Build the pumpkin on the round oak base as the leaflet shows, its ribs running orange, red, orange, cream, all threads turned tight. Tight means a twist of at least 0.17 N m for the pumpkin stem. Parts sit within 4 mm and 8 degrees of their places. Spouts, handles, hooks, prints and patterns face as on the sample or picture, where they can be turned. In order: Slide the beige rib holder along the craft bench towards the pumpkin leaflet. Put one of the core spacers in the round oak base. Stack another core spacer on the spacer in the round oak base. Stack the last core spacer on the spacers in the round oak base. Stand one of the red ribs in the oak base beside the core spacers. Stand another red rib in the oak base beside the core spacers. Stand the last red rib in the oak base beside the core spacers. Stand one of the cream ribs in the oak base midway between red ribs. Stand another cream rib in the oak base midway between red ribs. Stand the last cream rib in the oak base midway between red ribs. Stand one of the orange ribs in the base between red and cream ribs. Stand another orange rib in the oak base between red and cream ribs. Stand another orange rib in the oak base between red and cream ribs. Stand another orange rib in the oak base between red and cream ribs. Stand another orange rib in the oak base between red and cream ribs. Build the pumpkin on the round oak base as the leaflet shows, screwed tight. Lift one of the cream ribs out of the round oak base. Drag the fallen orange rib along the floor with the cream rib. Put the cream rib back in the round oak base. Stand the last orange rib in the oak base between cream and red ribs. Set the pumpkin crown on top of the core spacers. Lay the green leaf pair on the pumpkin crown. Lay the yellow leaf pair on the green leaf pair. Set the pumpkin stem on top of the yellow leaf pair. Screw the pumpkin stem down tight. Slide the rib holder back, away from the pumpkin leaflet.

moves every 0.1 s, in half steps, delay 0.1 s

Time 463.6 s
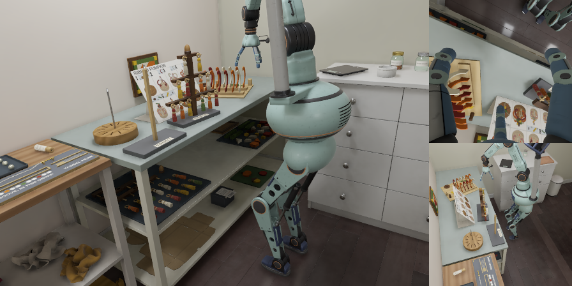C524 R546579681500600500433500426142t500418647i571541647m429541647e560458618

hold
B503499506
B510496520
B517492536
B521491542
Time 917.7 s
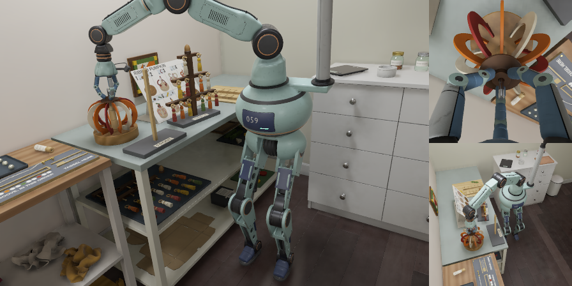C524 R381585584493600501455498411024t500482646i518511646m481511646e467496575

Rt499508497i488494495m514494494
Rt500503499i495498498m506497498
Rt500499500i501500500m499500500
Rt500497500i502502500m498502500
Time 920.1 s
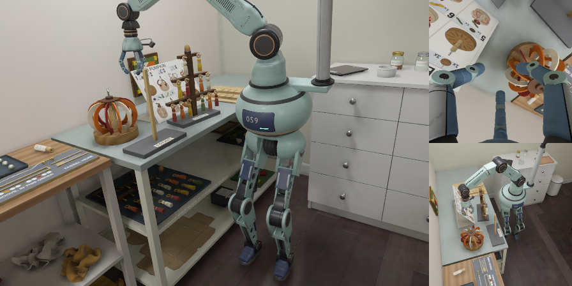C524 R409566621495600499451496413058t500463646i532518646m468518646e487473590

R570514586499504496500
R569516584499504496500
R571518584500506498500
R573518584500506498500
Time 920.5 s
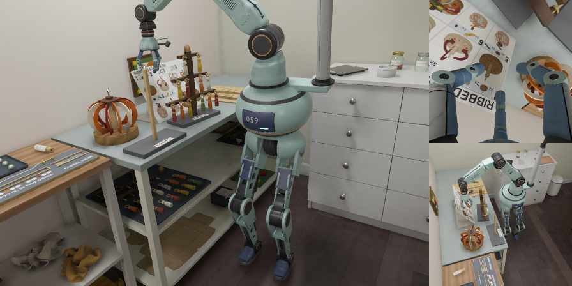C524 R422569638496600498449496414058t500463646i532518646m468518646e491471596

R573518582499506496500
R575518581499506496500
R575520581500506498500
R576520579502508498500
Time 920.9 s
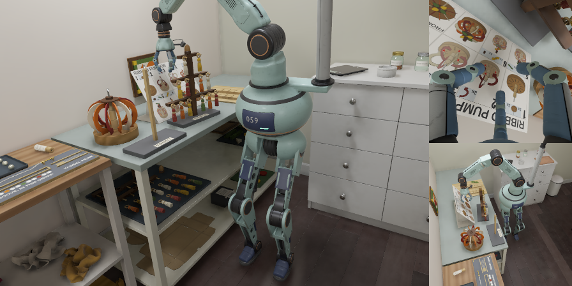C524 R439573655497600497445496417058t500463646i532518646m468518646e496470605

R580520578502508498500
R579520574500508498500
R579520572500508498500
R583520574502510498500
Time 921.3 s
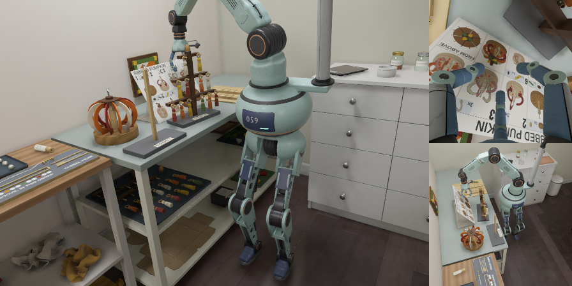C524 R458578674498600497439496421058t500463646i532518646m468519646e503471617

R583520572502510498500
R585520571502510498500
R585520569502510498500
R588520569502510498500
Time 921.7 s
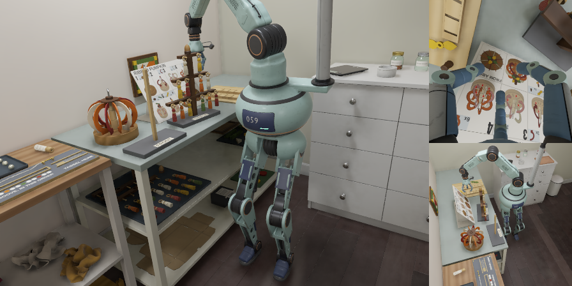C524 R474582688499600497434497425058t500463646i532518646m468519646e508472624

R588520567502512500500
R590520564502512500500
R590522564502512498500
R590522564502512498500
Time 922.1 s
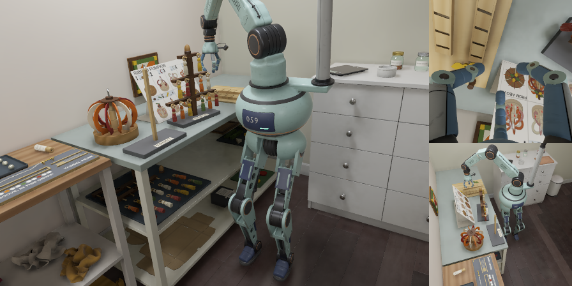C524 R494586702499600498428498431058t500463646i532518646m468519646e516475634

R591524562502512500500
R591524562502512500500
R591526562502512500500
R591528560502512500500
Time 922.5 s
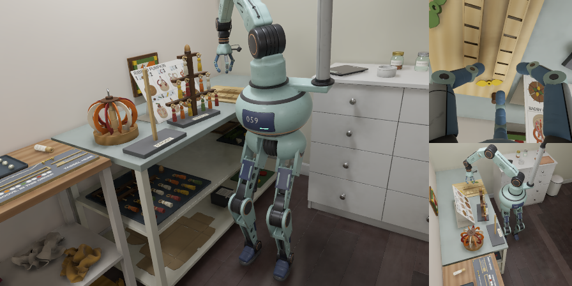C524 R513591716499600498422498437058t500463646i532518646m468519646e526481644

R591532558502512500500
R589536558502512498500
R586540557504510497500
R582548556504508499500
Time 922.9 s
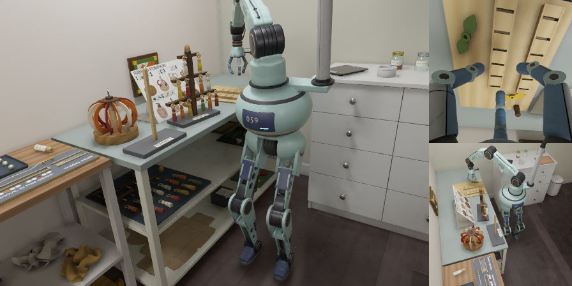C524 R533599728500600499417499445058t500463646i532518646m468519646e536490654

R577558552502508500500
R563564541502506500500
R542564527502504500500
R521554514
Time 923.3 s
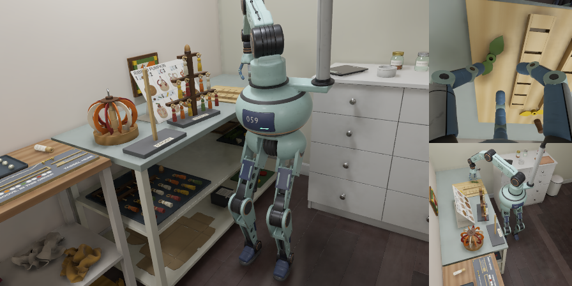C524 R548611738500600500414499449058t500463646i532518646m468519646e545505663

R507540505
R500522502
hold
hold
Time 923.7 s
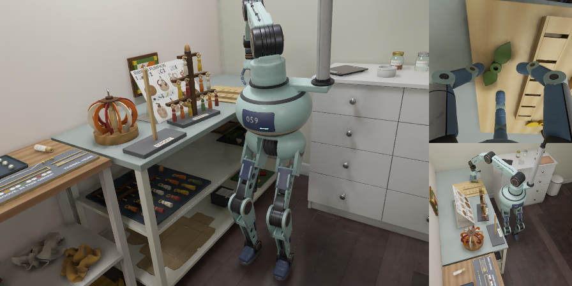C524 R550619740500600500414500449058t500463646i532518646m468519646e547512665

hold
hold
hold
R498500500
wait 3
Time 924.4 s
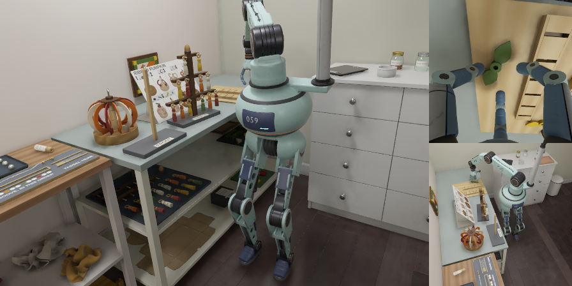C524 R550618740500600500414500449058t500463646i532518646m468519646e547512665

R501510504500496500500
R501522504500494500500
R501530504
R500534502500498500500
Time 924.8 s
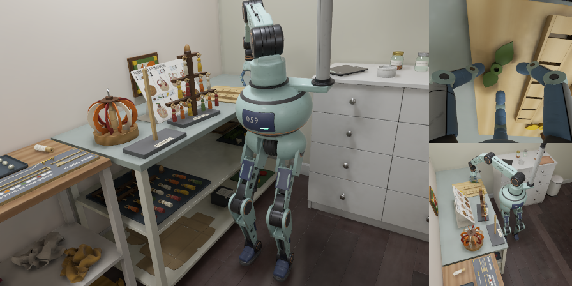C524 R550622740500600500415500447058t500463646i532518646m468519646e547514666

R500530500
R500524498
hold
R500504500
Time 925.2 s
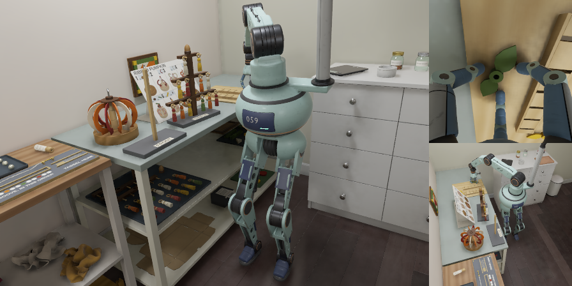C524 R550627741500600500416500446058t500463646i532518646m468518646e547519667

hold
Rt500504500i496498500m504498500
hold
Rt500504500
Rt500504500i496498500m504498500
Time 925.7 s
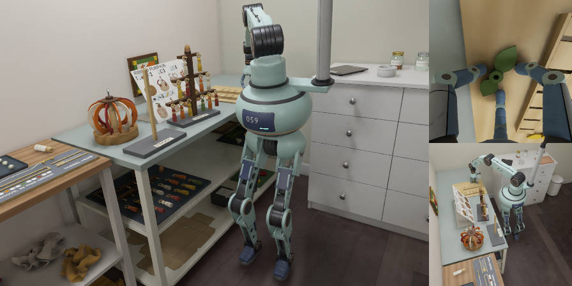C524 R550627741500600500416500446052t500467646i530517646m471517646e547519667

Rt500504500i496498500m504498500
Rt500504500i496498500
Rt500504500i496498500m503498500
Rt500504500i496498500m503498500
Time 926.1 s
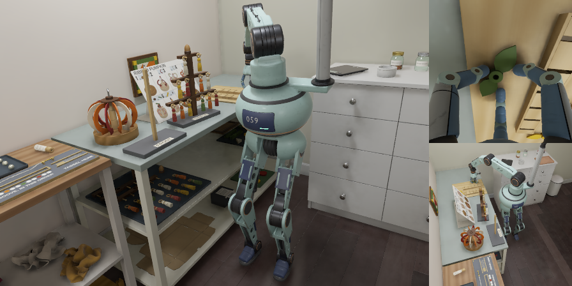C524 R550627741500600500416500446043t500472646i526515646m474515646e547519667

Rt500504500i496498500m503498500
Rt500499500i496498500m503498500
Ri496497500m504498500
Ri496497500m504497500
Ri496497500m504497500
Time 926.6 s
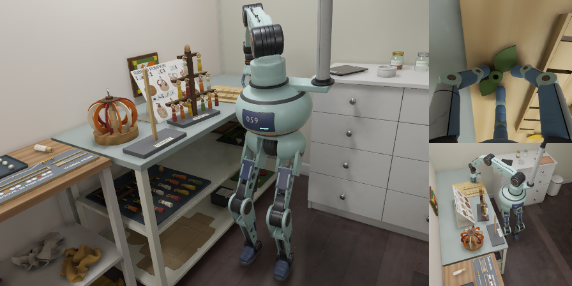C524 R550627741500600500416500446037t500472646i522513647m478513646e547519667

Ri496497500m504497500
Ri496497500m504497500
Ri496497500m504497500
Ri495497500m504497500
